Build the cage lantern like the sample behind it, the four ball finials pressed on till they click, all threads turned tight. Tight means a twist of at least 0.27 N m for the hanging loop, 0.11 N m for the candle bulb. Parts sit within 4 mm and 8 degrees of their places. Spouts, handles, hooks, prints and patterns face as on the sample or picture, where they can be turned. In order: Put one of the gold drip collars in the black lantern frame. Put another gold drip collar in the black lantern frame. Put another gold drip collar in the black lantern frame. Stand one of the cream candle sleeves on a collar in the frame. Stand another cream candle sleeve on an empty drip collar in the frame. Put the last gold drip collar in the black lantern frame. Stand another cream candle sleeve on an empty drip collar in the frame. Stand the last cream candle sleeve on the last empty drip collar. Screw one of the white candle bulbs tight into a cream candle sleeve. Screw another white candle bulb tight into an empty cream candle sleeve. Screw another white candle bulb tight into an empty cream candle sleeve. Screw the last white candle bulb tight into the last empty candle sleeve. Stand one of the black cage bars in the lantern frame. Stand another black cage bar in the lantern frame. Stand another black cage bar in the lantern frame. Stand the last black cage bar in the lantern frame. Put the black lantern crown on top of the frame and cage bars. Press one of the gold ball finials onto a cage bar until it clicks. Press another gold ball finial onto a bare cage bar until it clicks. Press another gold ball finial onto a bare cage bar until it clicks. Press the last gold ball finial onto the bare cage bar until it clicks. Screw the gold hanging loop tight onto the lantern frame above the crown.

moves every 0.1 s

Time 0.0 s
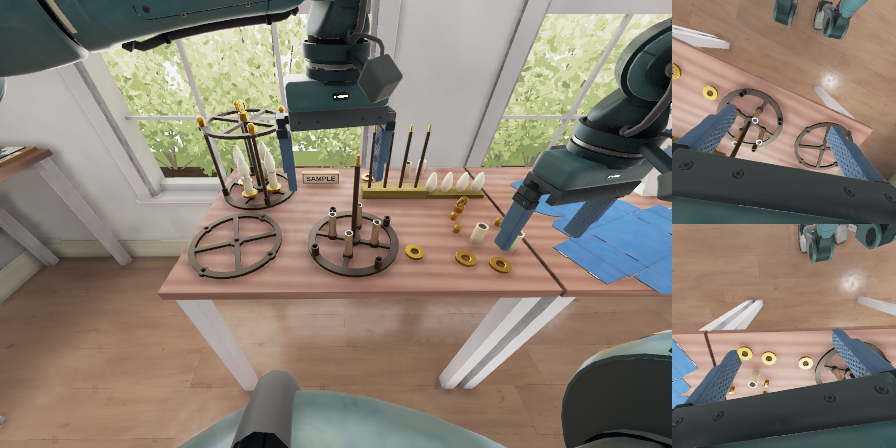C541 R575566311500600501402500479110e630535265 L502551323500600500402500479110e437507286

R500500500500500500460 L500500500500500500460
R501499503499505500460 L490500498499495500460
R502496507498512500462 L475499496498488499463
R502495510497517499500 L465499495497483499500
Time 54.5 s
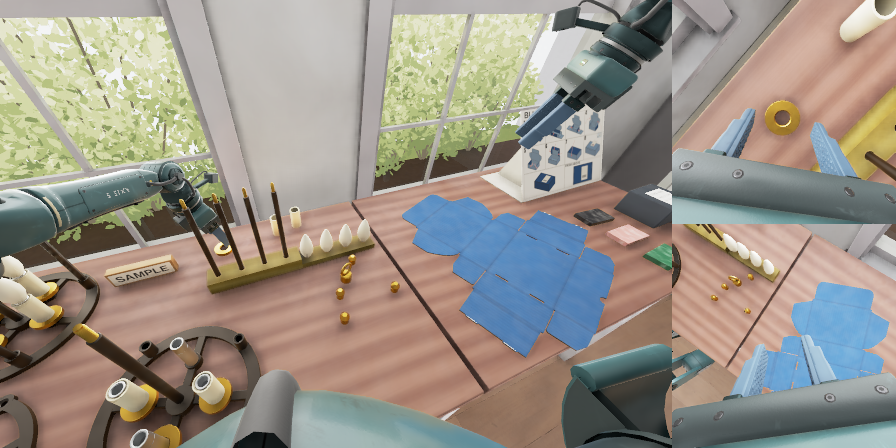C541 R585547352461591516539500592042e623532280 L423622367516597520578500437068e404548285

hold
hold
L501510501
L501521501
L501525501
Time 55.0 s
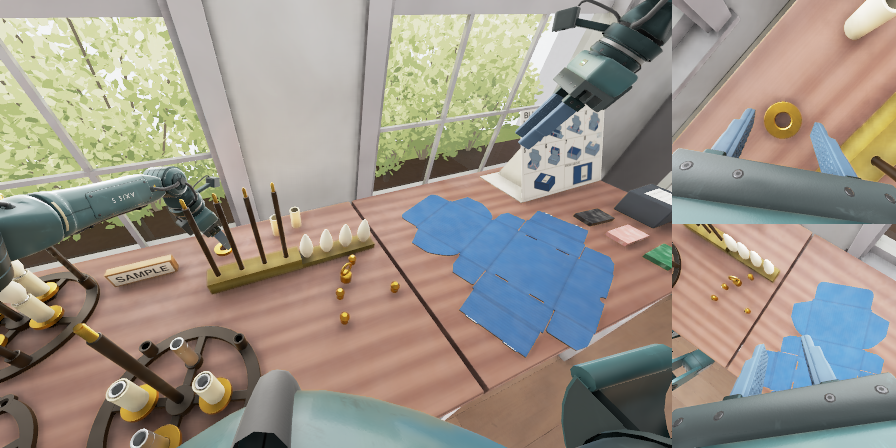C541 R585547352461591516539500592042e623532280 L423625367516597520578500437068e405550285

L500519501
L501511500
hold
hold
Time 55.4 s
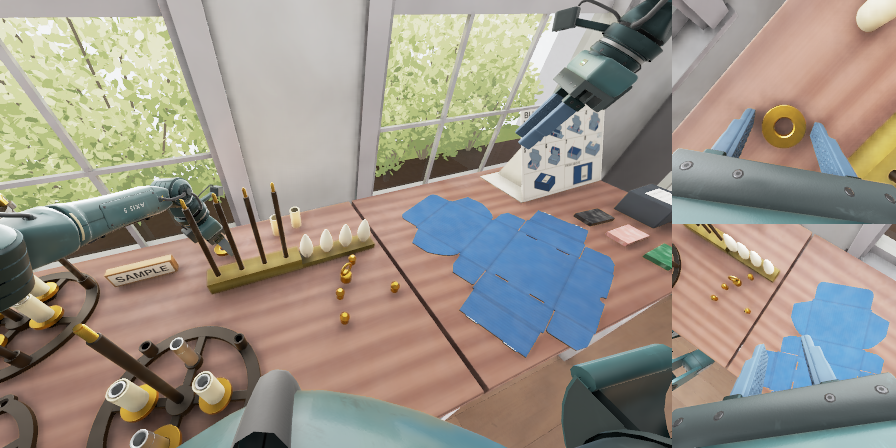C541 R585547352461591516539500592042e623532280 L423632367516597520578500437068e407554286

hold
L500500500500500500478
hold
hold
hold
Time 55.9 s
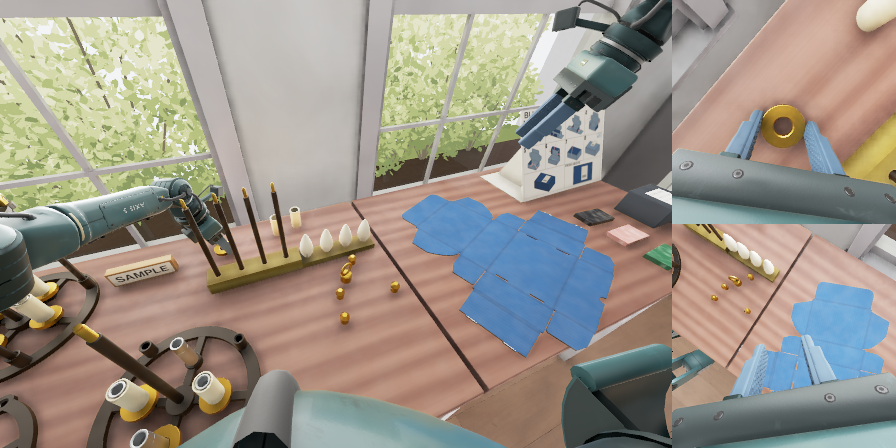C541 R585547352461591516539500592042e623532280 L423632367516597520578500437051e407554286

hold
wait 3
L500487499500503500500
L499472498501507500500e490481496
L498462494501512500500e486476494
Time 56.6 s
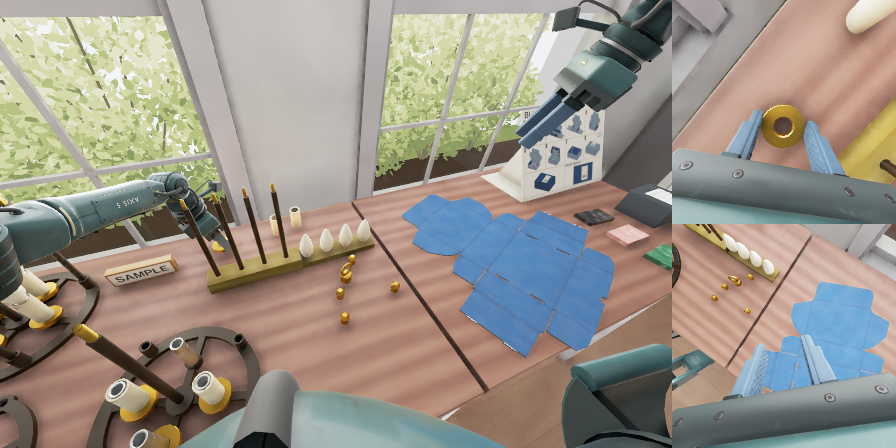C541 R585547352461591516539500592042e623532280 L423626367517597520575500434051e405550285

L497461488500516500500e484476492
L495462483500518500500
L493466477500518500500
L490469469499518500500
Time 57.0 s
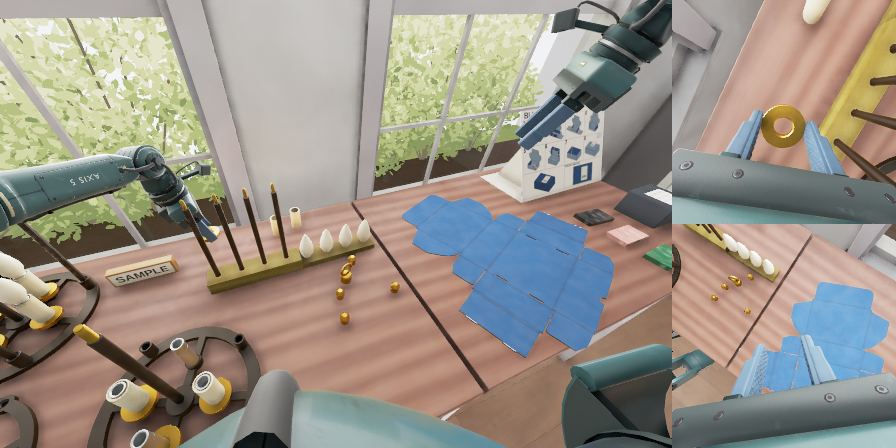C541 R585547352461591516539500592042e623532280 L421611360521596515556501417051e396541279

L489472463499518500500
L490476459500518500500
L491479456500518500500
L496482455499518500500
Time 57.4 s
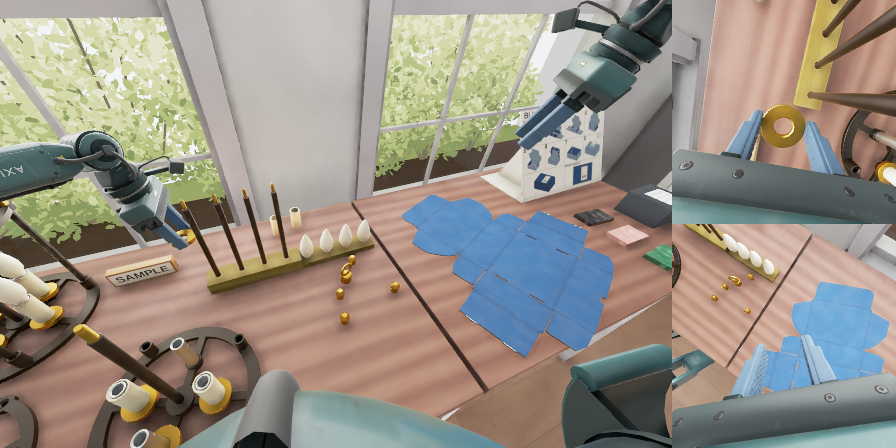C541 R585547352461591516539500592042e623532280 L417600343524597510532501405051e384534266

L502485455499518500500
L510489453499518500500
L515493453499518500500e486496474
L520498453499518500500e490496479
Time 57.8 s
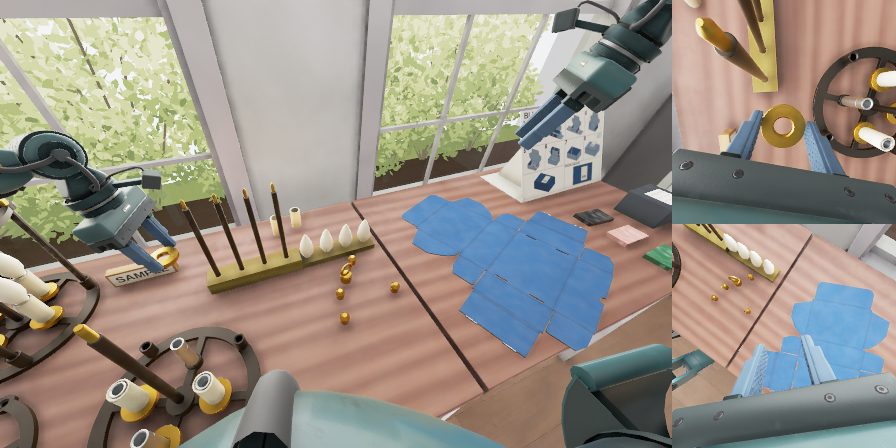C541 R585547352461591516539500592042e623532280 L420594323525597502506501400051e376532254

L523501453499518500500
L524505453499518500500
L523509455499518500500
L522514459499518500500
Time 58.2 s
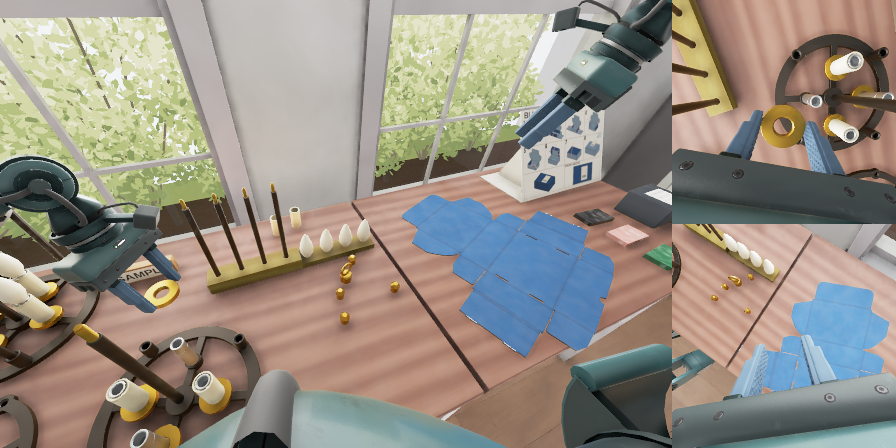C541 R585547352461591516539500592042e623532280 L429595306525597496483500401051e373533246

L519519464499517500500
L512523476499513500500e499506500
L506523488500508499500e501506503
L502515496500504499500e502503504
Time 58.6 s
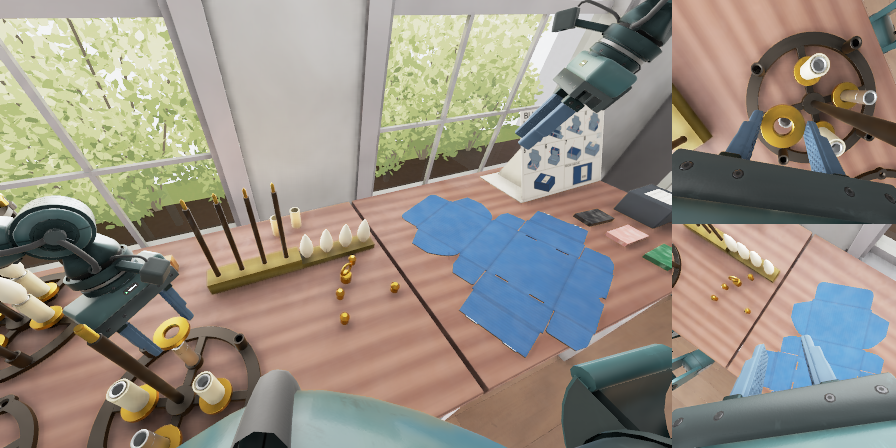C541 R585547352461591516539500592042e623532280 L436605293524597490461500408051e372536245

Le500500500
L500500500
hold
L500500500
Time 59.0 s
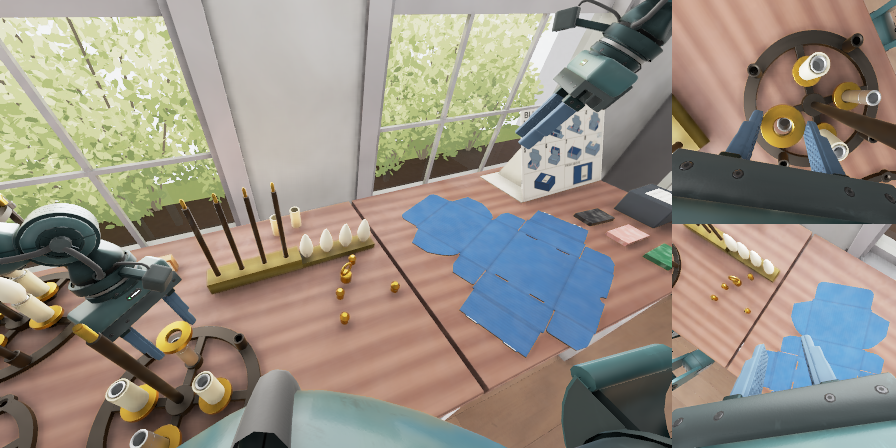C541 R585547352461591516539500592042e623532280 L436606292524597489460500408051e372536245

L498505499
L497510497
L498512498
L499513499
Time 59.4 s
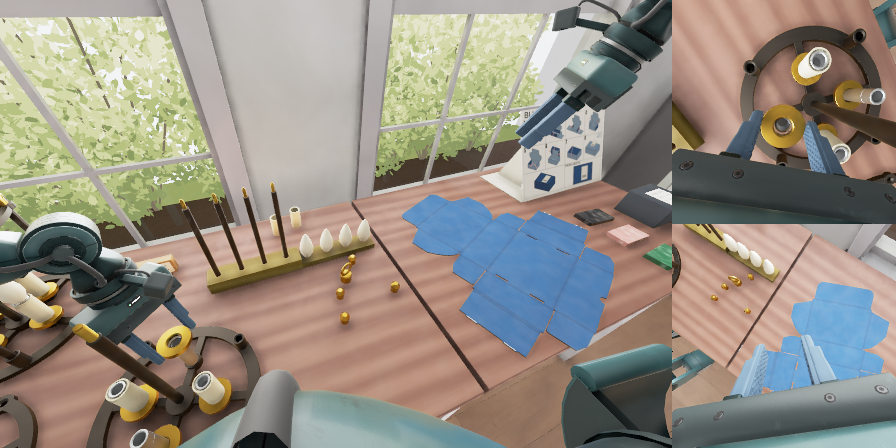C541 R585547352461591516539500592042e623532280 L435610291524597489460500408051e372537245

L500519500
L500526500
L500529500
L500528501
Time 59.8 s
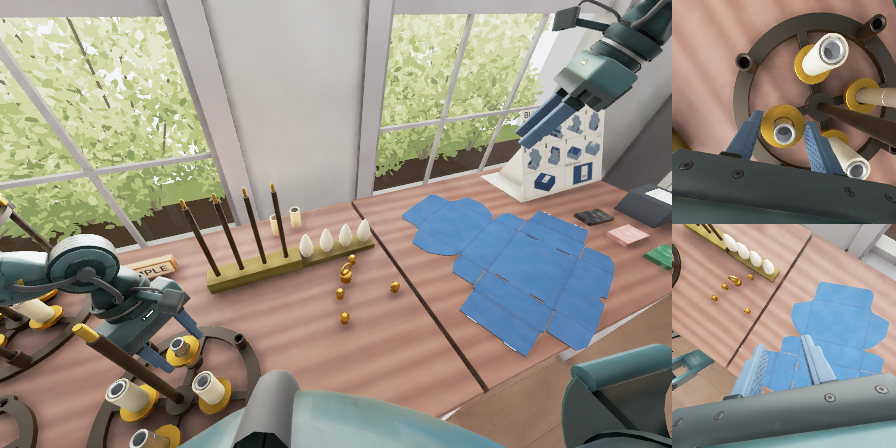C541 R585547352461591516539500592042e623532280 L435620291524596489460500408051e372541247

L500523501
L500517500
L500509500
L500503500
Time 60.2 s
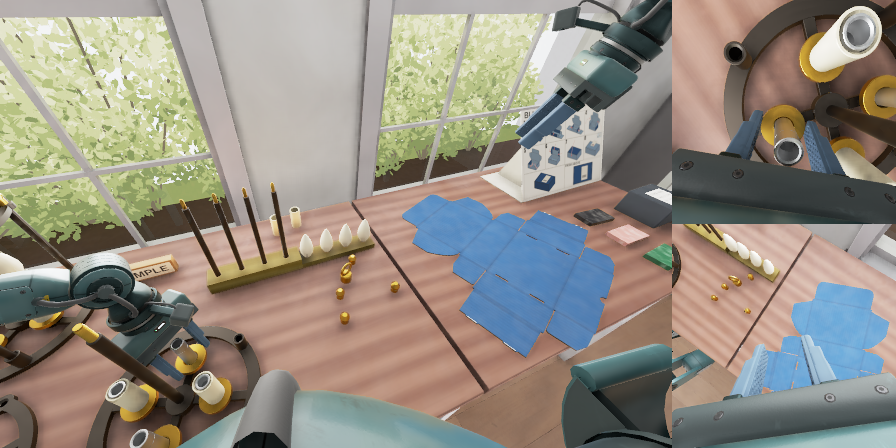C541 R585547352461591516539500592042e623532280 L435627291524597489460500408051e373544249

hold
hold
L500501500500500500513
hold
hold
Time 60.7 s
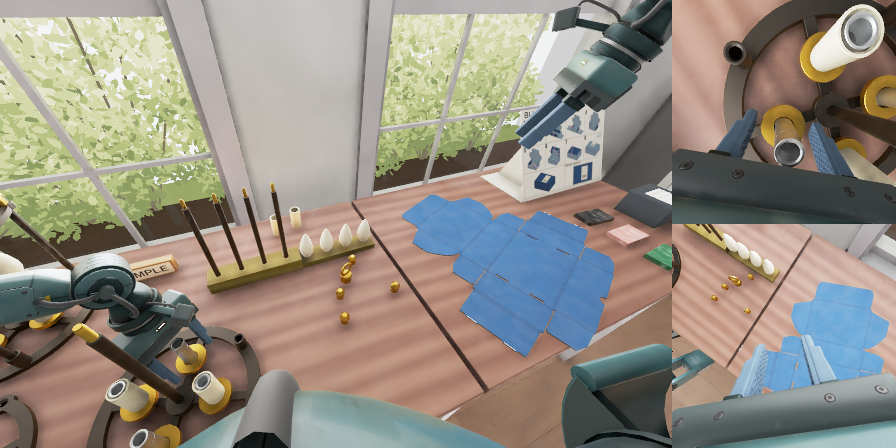C541 R585547352461591516539500592042e623532280 L435628291524597489460500408064e373544249

hold
L500491500
L500475500500499500500
L495462503500495500500e495484487
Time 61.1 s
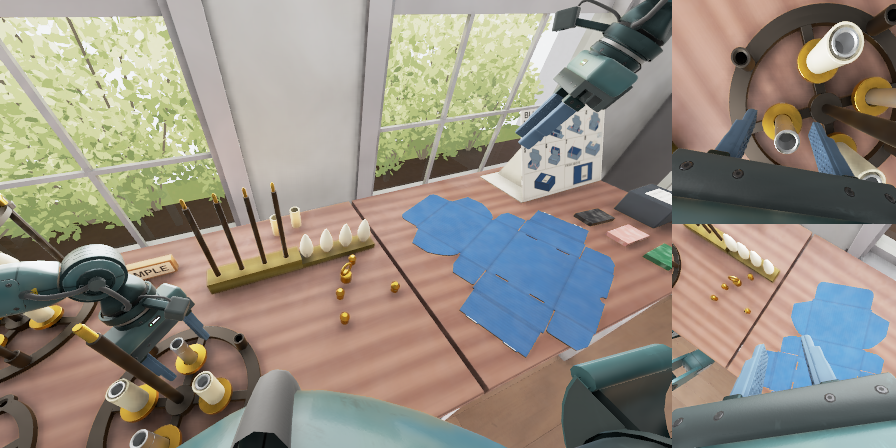C541 R585547352461591516539500592042e623532280 L435621292524597490461500408064e373543248

L487456507499488499500e493483480
L480455511499482498500e492487475
L475456513499480498500e493490475
L472456515500481499500
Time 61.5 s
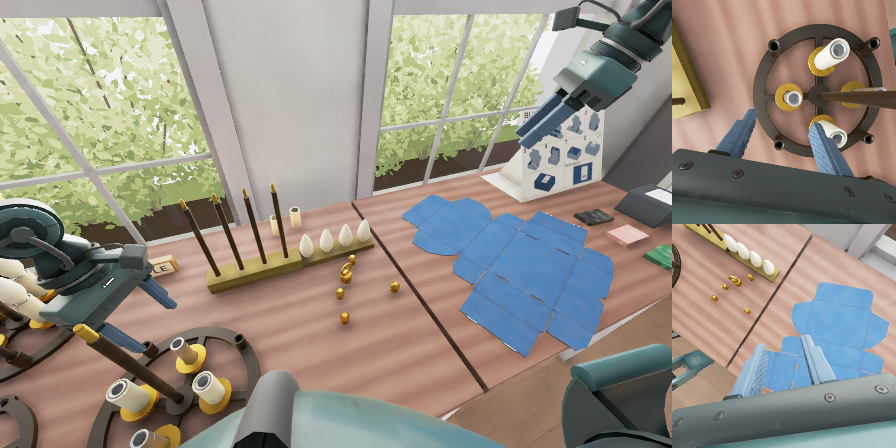C541 R585547352461591516539500592042e623532280 L426602296528596496486500401064e370537238

L471457517500481499500
L471458518500481499500
L471458518500481498500
L471458519500481498500
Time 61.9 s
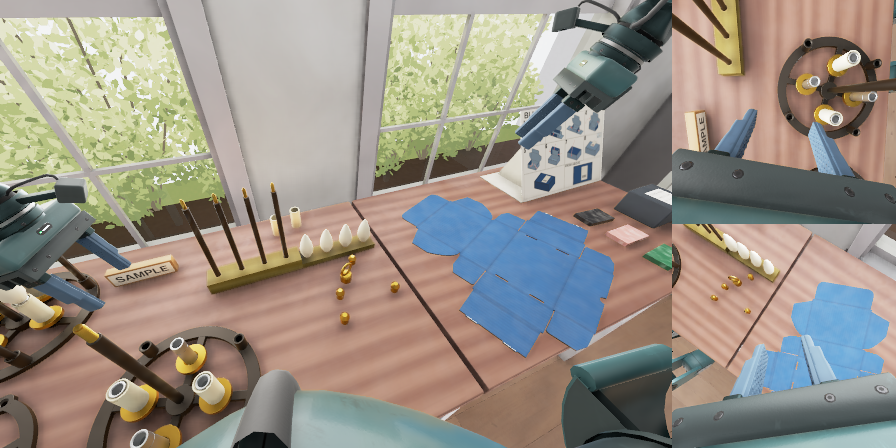C541 R585547352461591516539500592042e623532280 L413583304530595504514500401064e369534232

L471458519500481498500
L470459517501481497500e501490497
L468461513502481497500e501489495
L464463507502481497500
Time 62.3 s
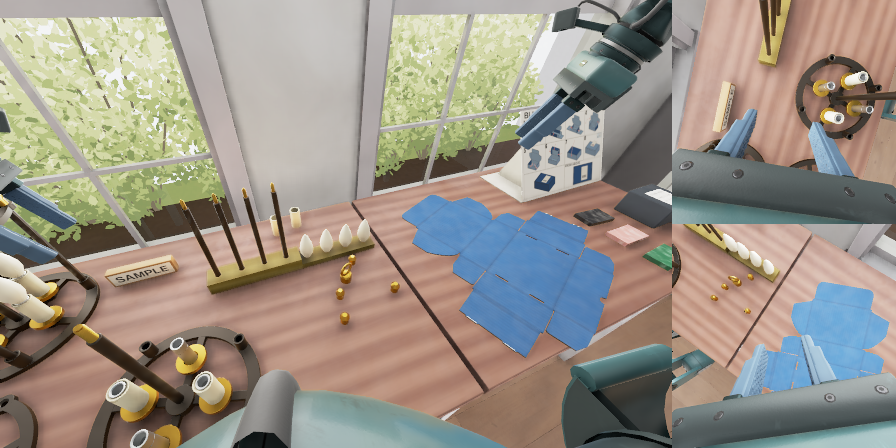C541 R585547352461591516539500592042e623532280 L402568310532594513538500408064e369530231

L460464501502481497500
L458466496502482497500
L457468493502482497500
L461473493502483497500
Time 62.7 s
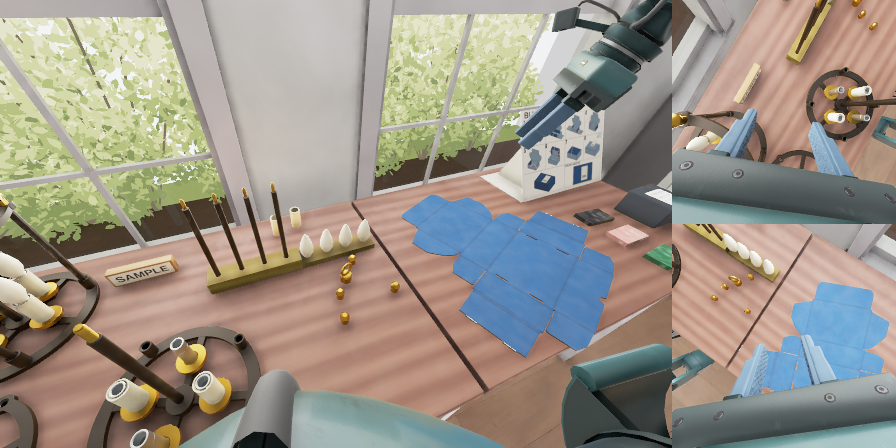C541 R585547352461591516539500592042e623532280 L382551309531591526565500424064e368530226

L468479494502486498500
L479487496501491499500
L492495498500496500500
hold
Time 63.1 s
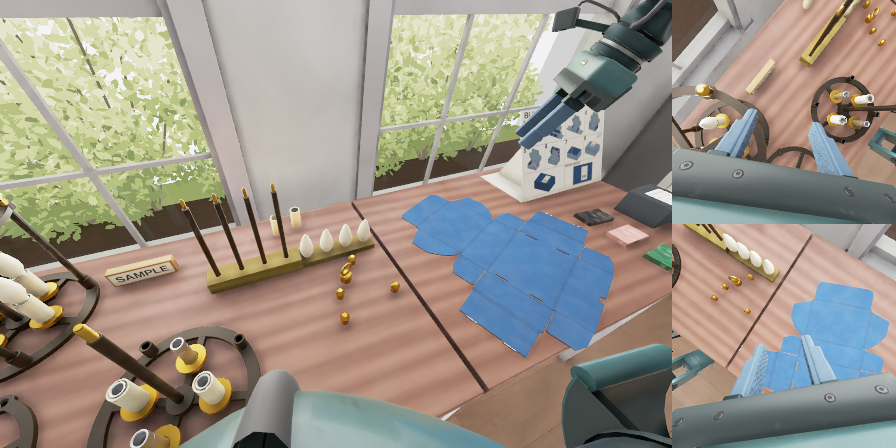C541 R585547352461591516539500592042e623532280 L374547307529591531573500432064e368530224

hold
hold
B500500501
B498500508
B496500521
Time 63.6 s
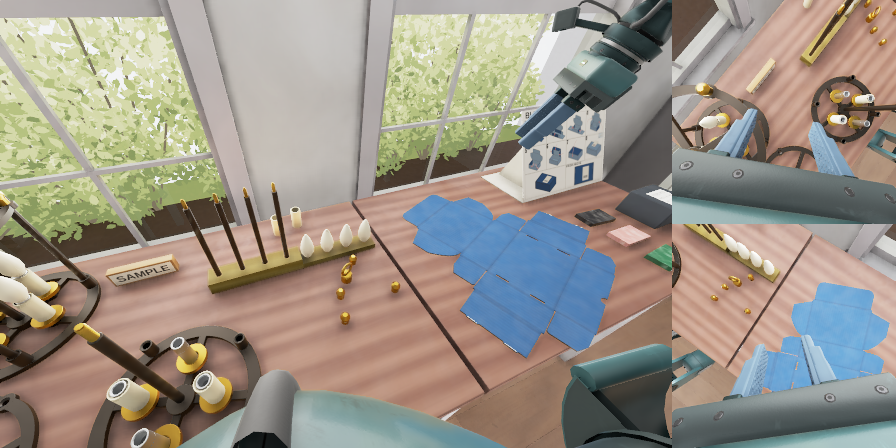C541 R585547352461591516539500592042e623532280 L375547307529591530573500432064e368530223

B493500536
B491500550
L499500500 B489499561
B488499568
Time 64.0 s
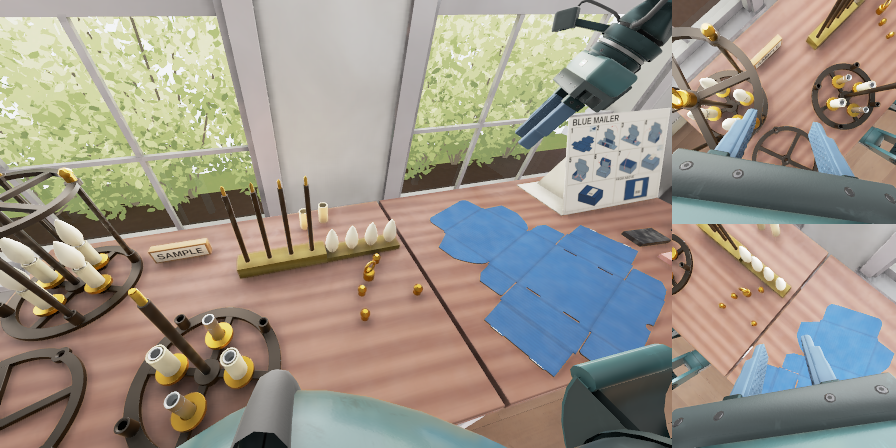C541 R585547352461591516539500592042e623532280 L374547307529591531573500432064e368530224

B487499572
B487499573
B487499570
B488500563
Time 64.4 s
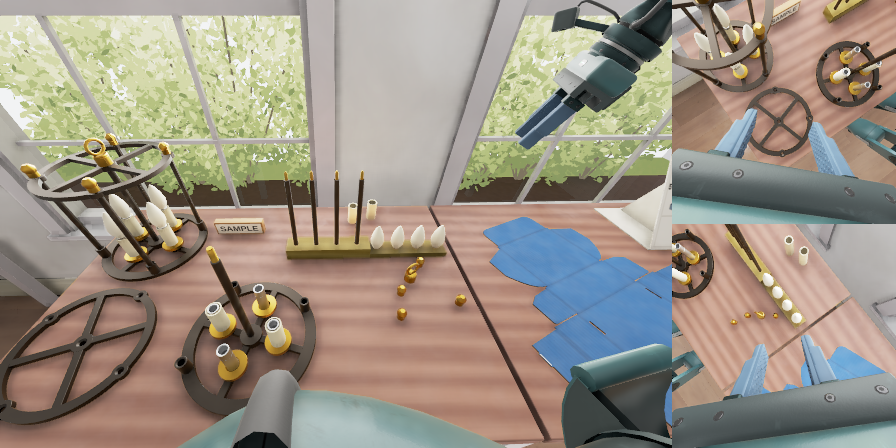C541 R585547352461591516539500592042e622532282 L374547308529591531573500432064e368530220

B490500554
B493500542
B495499529
B498500513
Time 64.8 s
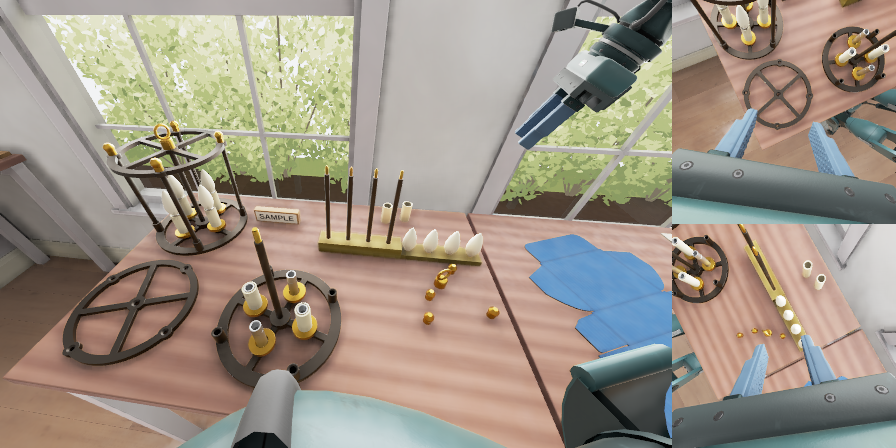C541 R585547352461591516539500592042e623532280 L374547308529591531573500432064e368530224

hold
hold
hold
hold
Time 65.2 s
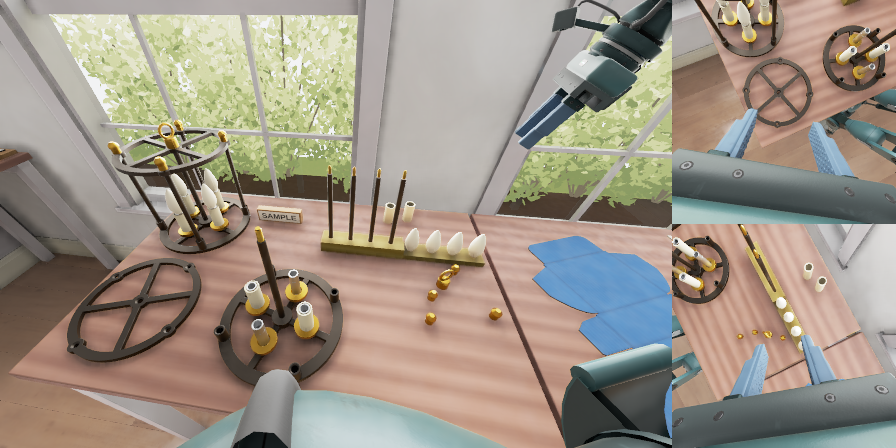C541 R585547352461591516539500592042e623532280 L374547308529591531573500432064e368529224

R493509508500500499504
R485520517499501499500
R478528524499503498500
R476532527499505498500
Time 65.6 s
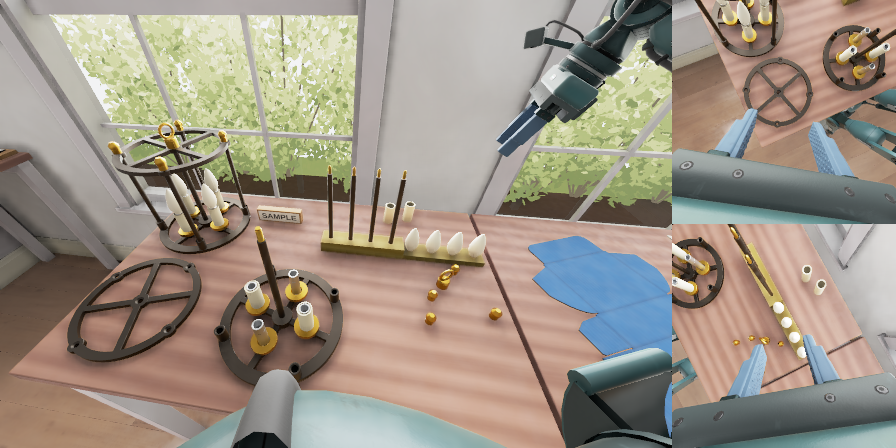C541 R579554358463592516541501591046e621532284 L374547308529591531573500432064e368529224

R475534528499506498500
R475535528499507498500
R475535528500508497500
R474535528500509497500
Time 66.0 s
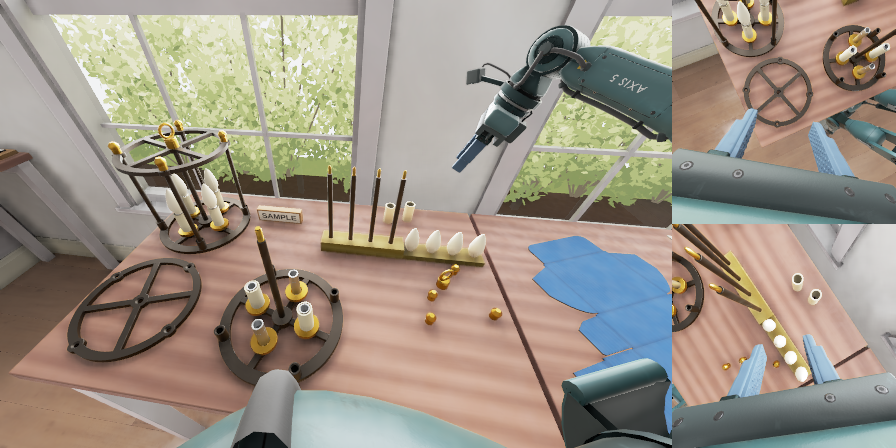C541 R568569371468593518550501586046e613533294 L374547308529591531573500432064e368530224

R475535527500508498500
R475536528499508498500e475504522
R475536527499507498500
R475535526499505498500
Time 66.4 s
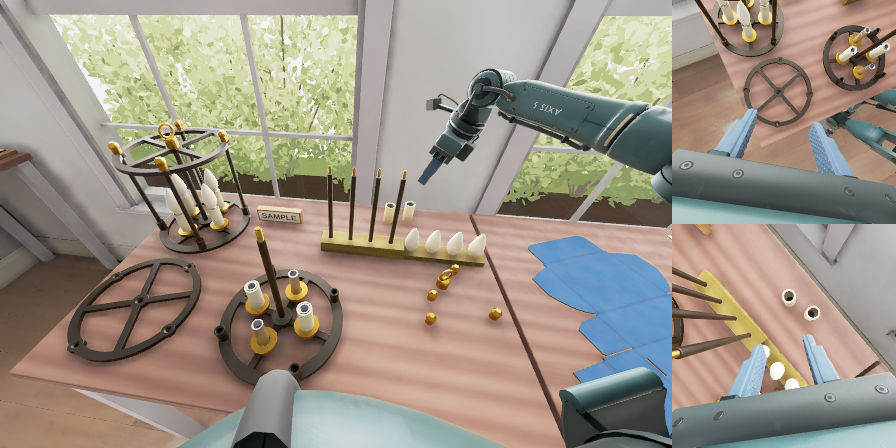C541 R557584383473594519560501580046e602536304 L374547308529591531573500432064e368529224

R475536526499504498500
R475536526499503497500
R475537525499502497500
R478537522499501497500
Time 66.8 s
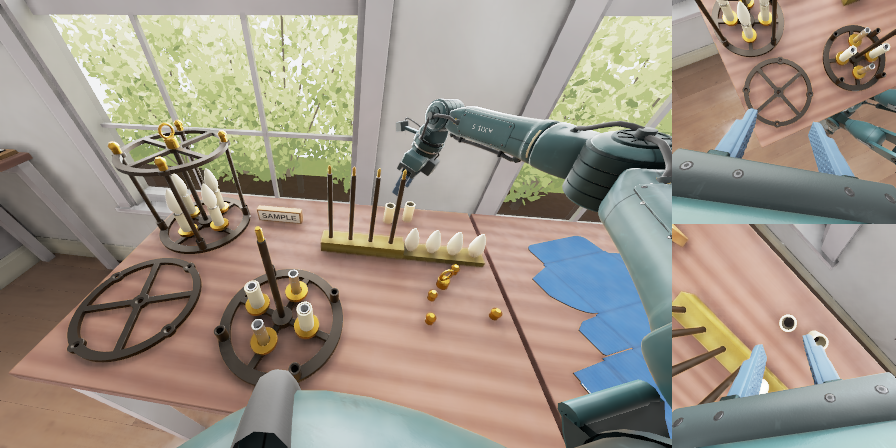C541 R547600394477596518564501577046e585542314 L374547308529591531573500432064e368529224

R486533515499501497500
R494527507
R499515503
R500505501
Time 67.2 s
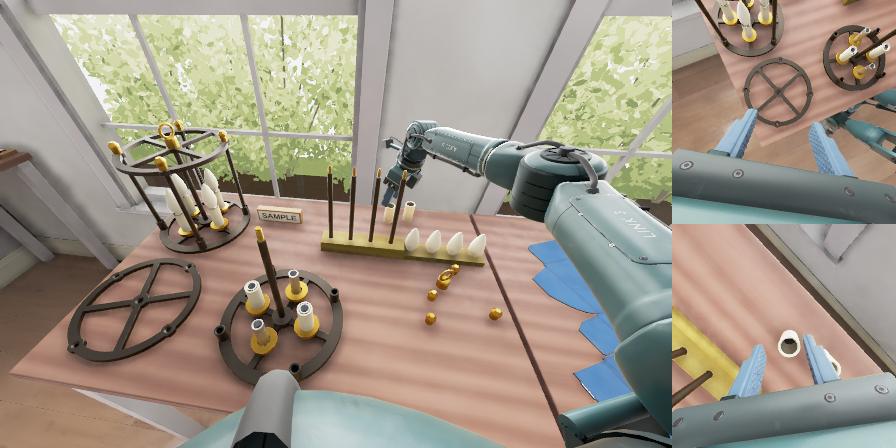C541 R543612398480597517564500576046e574549317 L374547308529591531573500432064e368529224

hold
hold
R502512501
R504523501
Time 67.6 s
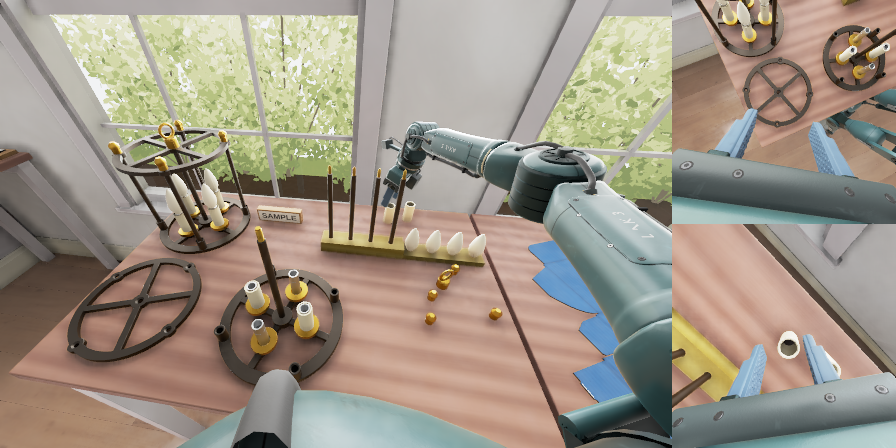C541 R543613398480597517564500577046e574550318 L374547308529591531573500432064e368530224

R502528500
R501523500
R500513500
hold
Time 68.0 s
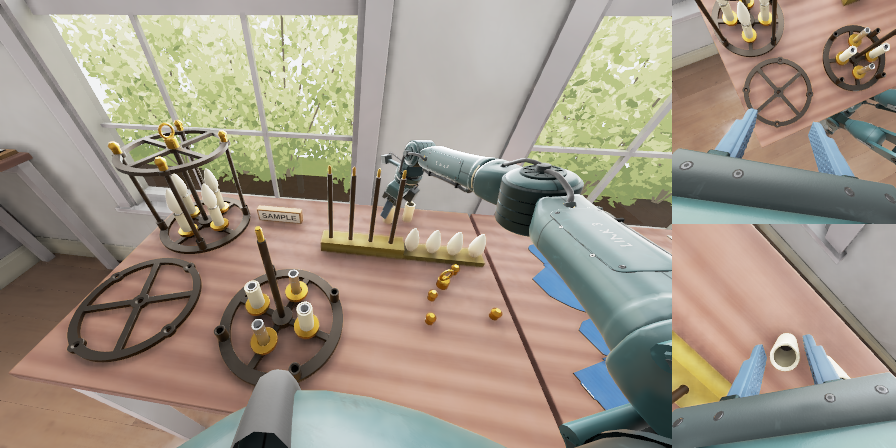C541 R544623398480597517564500576046e571555317 L374547308529591531573500432064e368529224

R500500501
hold
hold
R500488499
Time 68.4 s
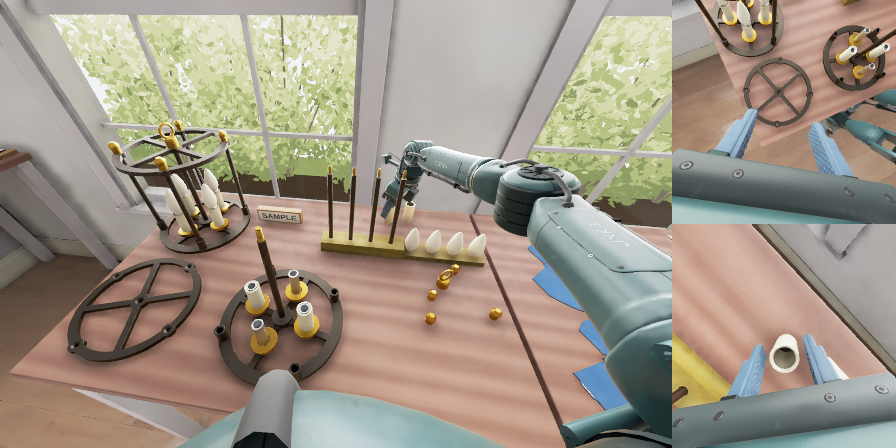C541 R544623398480597517564500577046e571555318 L374547308529591531573500432064e368529224

R500477499500501500500
R501473500
R500477500
R500486500
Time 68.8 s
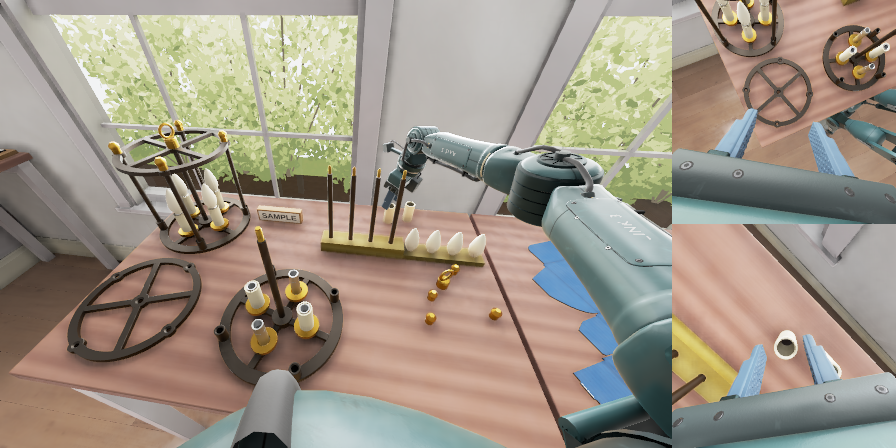C541 R544613398480597517565500576046e574550317 L374547308529591531573500432064e368530224

hold
R500500500
hold
R500502500
R500512500
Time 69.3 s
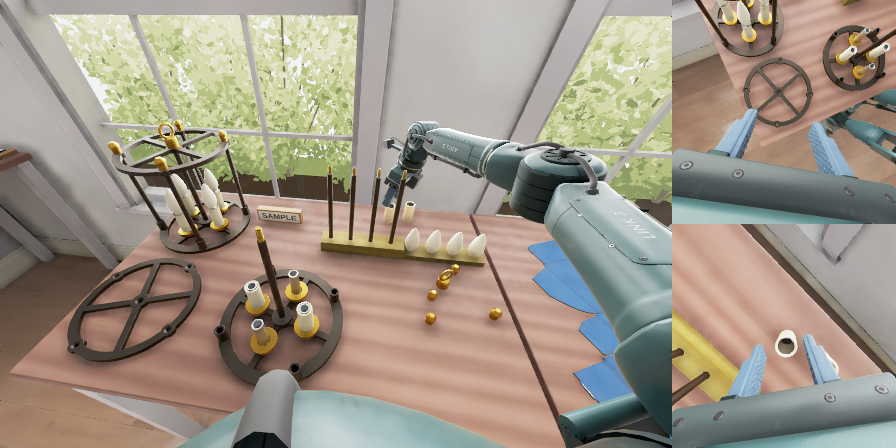C541 R544612398480597517565500576046e575549317 L374547308529591531573500432064e368529224

R501523501
R501526501
R501523500
R500513500
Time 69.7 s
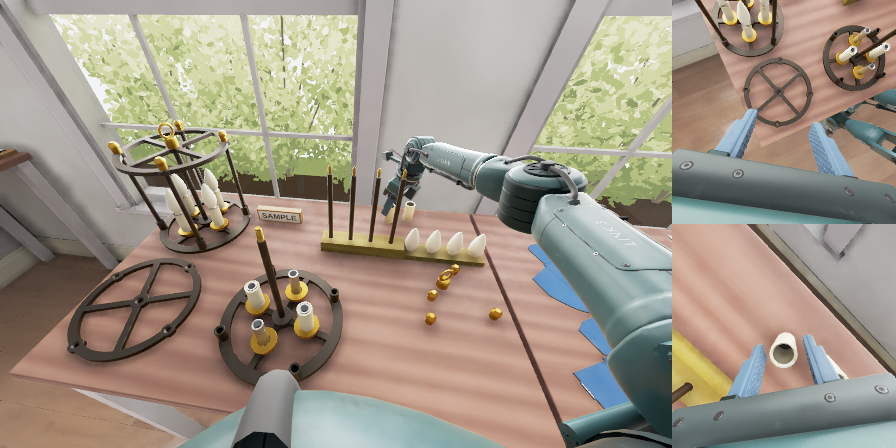C541 R544621398480597517565500576046e572554317 L374547308529591531573500432064e368529224

hold
R500500500
hold
R500500500500500500479
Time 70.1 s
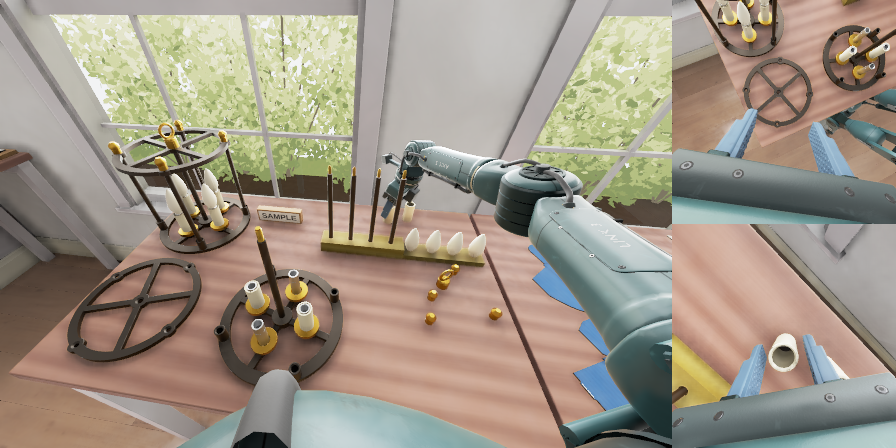C541 R544623398480597517565500576045e571555317 L374547308529591531573500432064e368529224

R500500500
hold
hold
hold
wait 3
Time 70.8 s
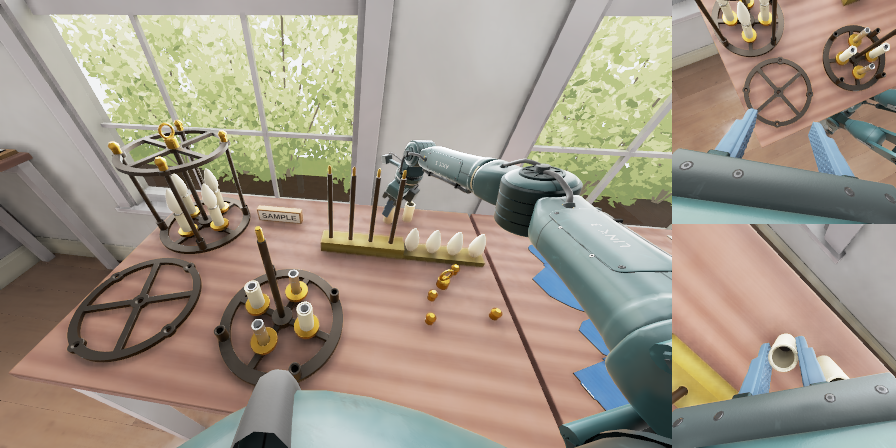C541 R544623398480597517565500576029e571555317 L374547308529591531573500432064e368529224

R500484500500498500500
R499466499500497500500
R497452497500495500500
R494448495499492499500
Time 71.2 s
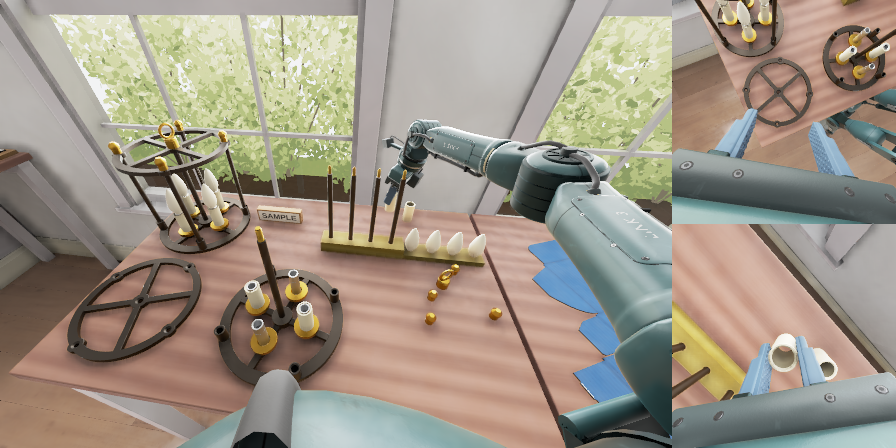C541 R543611398479596516562500579029e575549317 L374547308529591531573500432064e368530224

R490445493499490500500
R487446490500489500500
R485448487500489500500e503472498
R481449485500488500500
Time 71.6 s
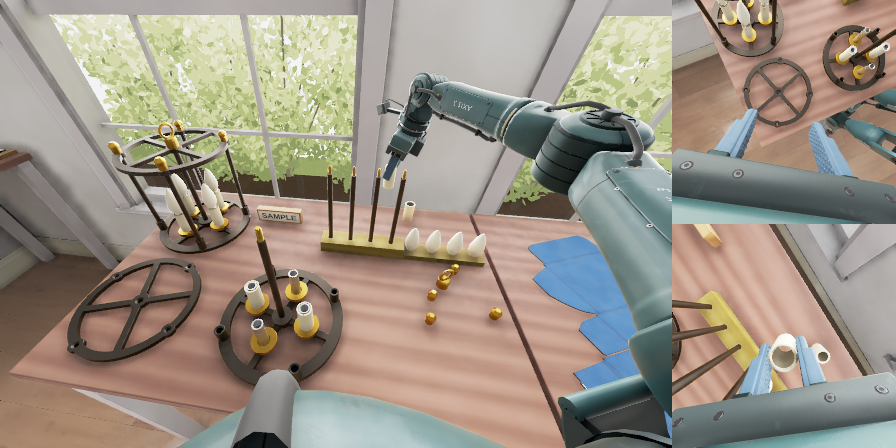C541 R537585393477597512546500589029e577537317 L374547308529591530573500432064e368529224

R478450483499487500500
R476452481499486500500
R475455477499486500500
R474459473500485501500
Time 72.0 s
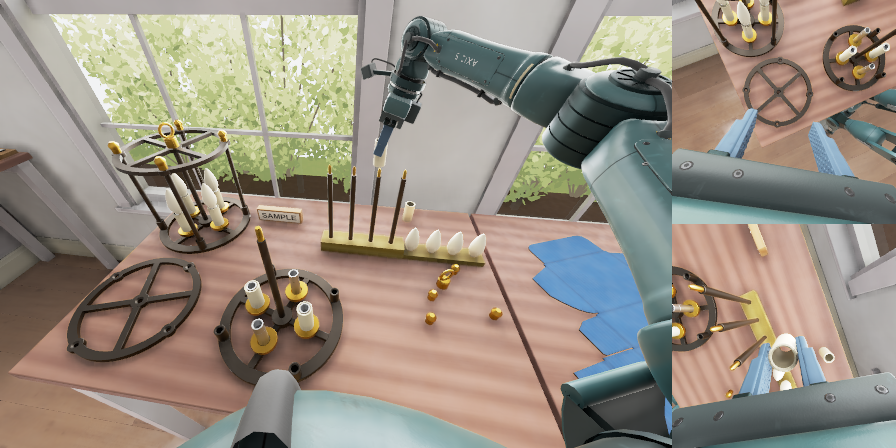C541 R527564384475597507527500596029e575527316 L374547308529591531573500432064e368529224

R472466467500483501500
R471473460499482500500
R472487455499483500500
R473498452499483501500
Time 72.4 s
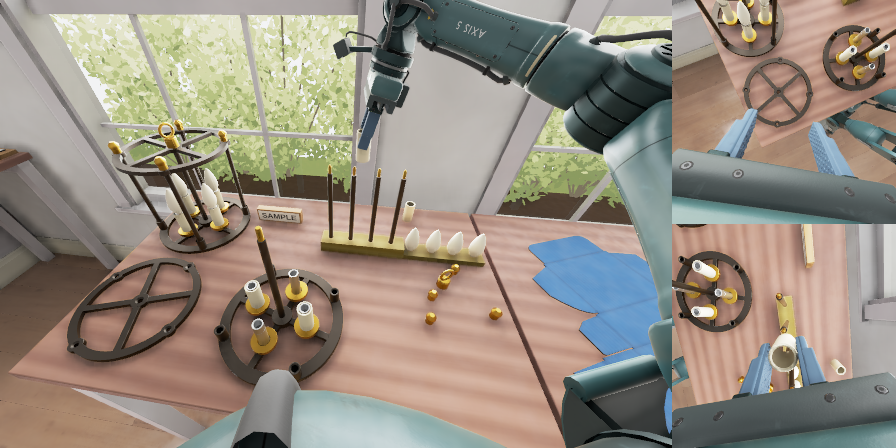C541 R515555366474597501501500600029e577522314 L374547308529591531573500432064e368529224

R473509452499483501500
R470516454499482500500e503502500
R467522457499482500500
R466525461499483500500
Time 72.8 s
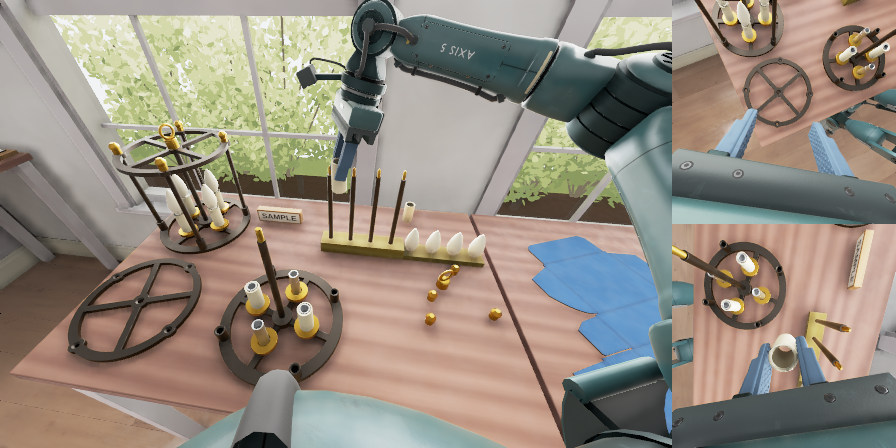C541 R504561350475597495478500598029e579523314 L375547308529591531573500432064e368530224

R465529464499483500500
R466531468499483500500
R467534471500484501500
R469538473500484501500
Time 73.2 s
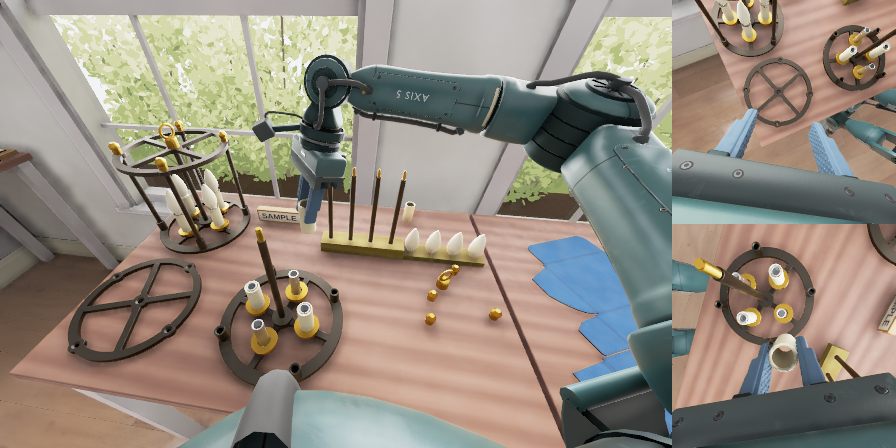C541 R487576334477597488452500588029e571529317 L374547308529591530573500432064e368530224

R474543477500486500500
R480546482500488500500
R489542490500492500500e489518503
R496533496500496501500e496512501
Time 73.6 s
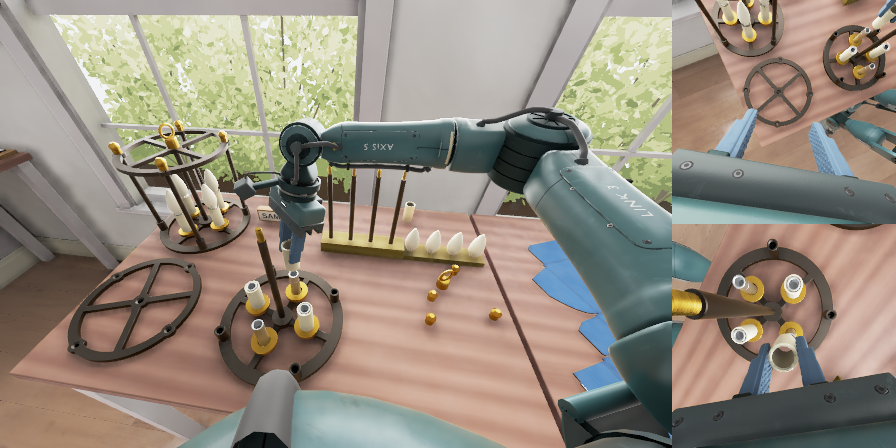C541 R480595328480597484439500579029e563538319 L374547308529591531573500432064e368529224

R499519499e498509501
Re501503500
R500499500
hold
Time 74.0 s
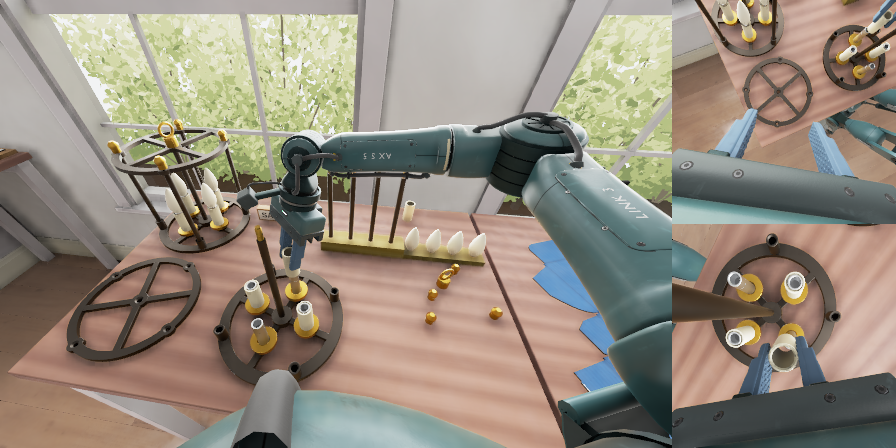C541 R479597328479596484439500579029e563539319 L374547308529591530573500432064e368529224

hold
hold
R499504503
R498508505
R498510504
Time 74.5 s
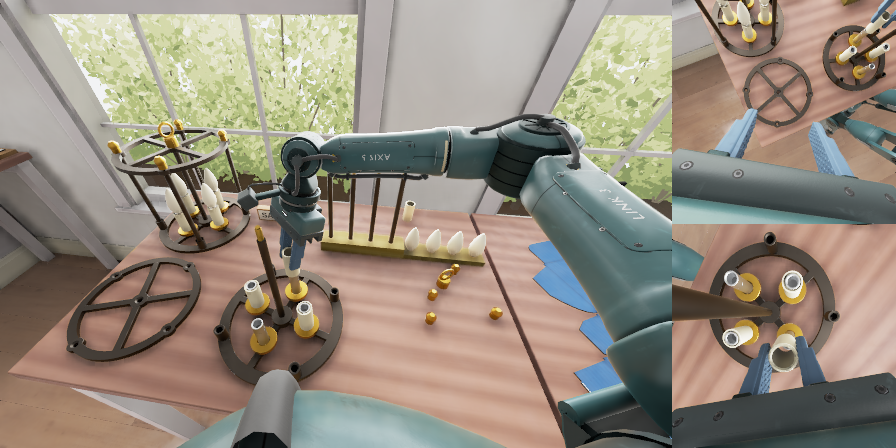C541 R479598328479596484439500579029e562540319 L374546308529591531573500432064e368529224

R499511502
R500517500
R501523499
R500526500
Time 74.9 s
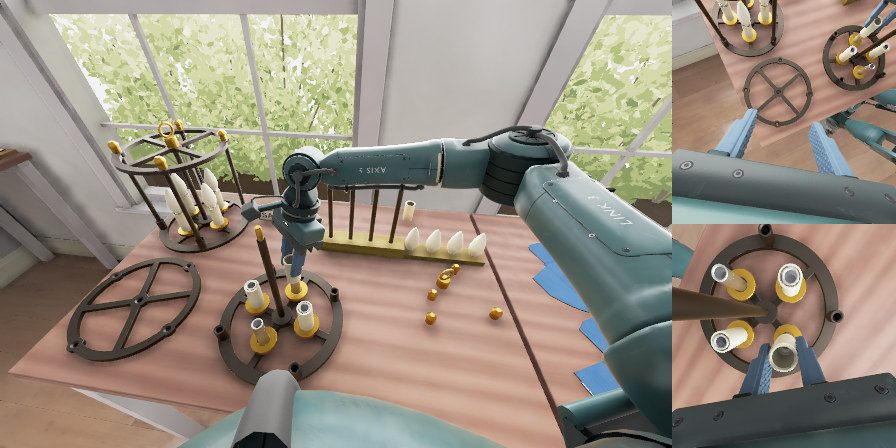C541 R479606329479596484439500579029e562543320 L374546308529591531573500432064e368529224

R500525500
R500521500
R500515500
R500507500
